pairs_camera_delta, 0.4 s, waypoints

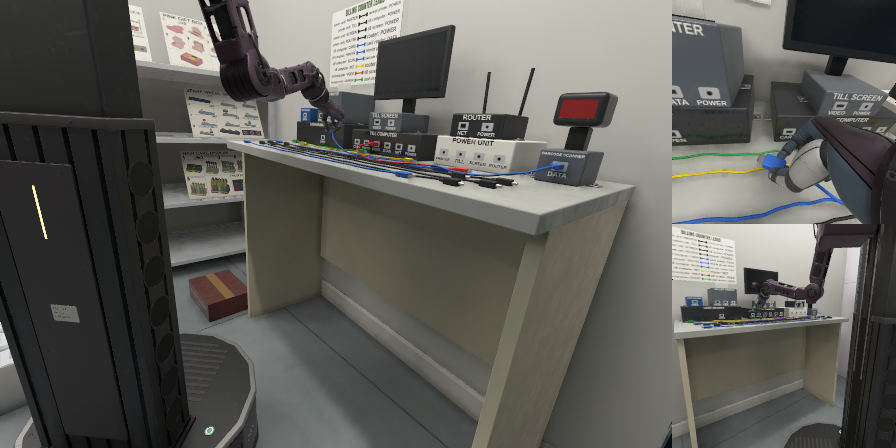R -14 -313 1023, -13 64 76, 99 1 16, 5, tips 13 26 104, 13 51 105, 6 38 53, -8 35 48, -18 35 43. Base. Camera 939, 6 -95 -31

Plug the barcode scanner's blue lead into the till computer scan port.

position x=+36 y=+14 z=-39 rotation rx=-1.1 ry=+17.8 rz=+5.5 grip=-5 thumb thumb_x=+1 thumb_y=+14 thumb_z=-4 index index_x=+2 index_y=-14 index_z=-5 middle middle_x=+0 middle_y=+1 middle_z=+0 ring ring_x=+0 ring_y=+1 ring_z=-1 little little_x=+0 little_y=+0 little_z=+0 | base forward=+0 left=+0 turn_left=+0.0
